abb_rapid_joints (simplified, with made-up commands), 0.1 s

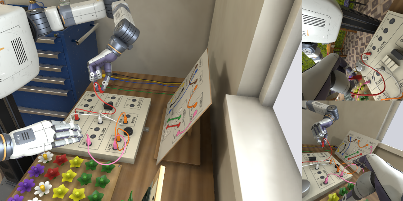R joints 15 65 -7 120 108 -51 -15, 463 -207 188, 4 56 -83, 67 60 44, 96, tips 15 -12 123, 21 106 124, 4 106 125, -13 107 122, -28 104 102. L joints 101 42 -98 103 140 -73 -130, 443 61 194, 19 -54 -82, 97 20 10, 0, tips 14 -35 124, 16 -55 125, 7 -45 63, -10 -43 56, -22 -41 51. Torso joints 617. Base. Camera 850 -546 661, -26 76 -60, 94 34 2
T_ROB_R: MoveAbsJ [14.7,64.6,-7.4,119.6,108.2,-51.4,-14.9], v10, fine, tool0;
T_ROB_R: g_MoveTo 96.0;
T_ROB_R: Set_thumb [14.9,-12.1,123.1];
T_ROB_R: Set_index [21.1,105.7,124.2];
T_ROB_R: Set_middle [4.0,106.4,125.3];
T_ROB_R: Set_ring [-12.5,106.7,121.6];
T_ROB_R: Set_little [-28.1,104.4,102.2];
T_ROB_L: MoveAbsJ [100.8,42.4,-98.0,102.9,140.2,-73.4,-129.6], v10, fine, tool0;
T_ROB_L: g_MoveTo 0.3;
T_ROB_L: Set_thumb [14.2,-34.6,124.0];
T_ROB_L: Set_index [16.2,-54.9,125.0];
T_ROB_L: Set_middle [6.8,-44.9,63.0];
T_ROB_L: Set_ring [-9.7,-42.5,56.2];
T_ROB_L: Set_little [-21.8,-41.5,51.1];
Set_torso [616.6];
Set_base [0.0,0.0,0.0];

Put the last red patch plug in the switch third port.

T_ROB_R: MoveAbsJ [14.6,64.5,-7.4,119.6,108.1,-51.4,-15.0], v10, fine, tool0;
T_ROB_R: Set_thumb [14.9,-12.0,123.1];
T_ROB_R: Set_index [21.1,105.6,124.2];
T_ROB_R: Set_ring [-12.6,106.7,121.6];
T_ROB_L: MoveAbsJ [95.0,39.9,-95.3,103.9,142.4,-60.9,-130.4], v400, fine, tool0;
T_ROB_L: g_MoveTo 0.0;
T_ROB_L: Set_thumb [20.4,-63.7,110.9];
T_ROB_L: Set_index [22.1,-27.5,110.5];
T_ROB_L: Set_middle [6.7,-44.4,63.1];
T_ROB_L: Set_ring [-9.8,-42.7,56.0];
T_ROB_L: Set_little [-21.3,-41.0,51.6];
Set_torso [617.5];
